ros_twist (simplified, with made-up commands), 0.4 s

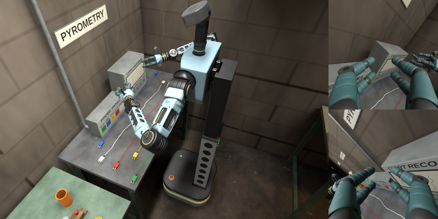R 472 -148 1177, 73 67 -11, 49 -64 -60, 32, tips 19 -24 131, 19 24 131, -19 24 131, -19 -25 131. L 469 134 1164, 70 -71 -12, -59 -66 45, 33, tips 19 25 131, 19 -25 131, -19 -25 131, -19 24 131. Base. Camera -180 979 1988, 29 -65 -70, -92 -40 -1

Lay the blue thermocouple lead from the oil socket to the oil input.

right_twist: {linear: {x: -0.007, y: -0.044, z: -0.164}, angular: {x: -0.45, y: 0.28, z: -0.42}}
right_gripper: {position: 0.033}
right_thumb: {thumb_x: 0.000, thumb_y: 0.000, thumb_z: 0.000}
right_index: {index_x: 0.000, index_y: 0.000, index_z: 0.000}
right_middle: {middle_x: 0.000, middle_y: 0.000, middle_z: 0.000}
right_ring: {ring_x: 0.000, ring_y: 0.000, ring_z: 0.000}
left_twist: {linear: {x: -0.002, y: 0.049, z: -0.150}, angular: {x: 0.33, y: 0.32, z: 0.50}}
left_gripper: {position: 0.033}
left_thumb: {thumb_x: 0.000, thumb_y: 0.000, thumb_z: 0.000}
left_index: {index_x: 0.000, index_y: 0.000, index_z: 0.000}
left_middle: {middle_x: 0.000, middle_y: 0.000, middle_z: 0.000}
left_ring: {ring_x: 0.000, ring_y: 0.000, ring_z: 0.000}
cmd_vel: {linear: {x: 0.000, y: 0.000}, angular: {z: 0.000}}
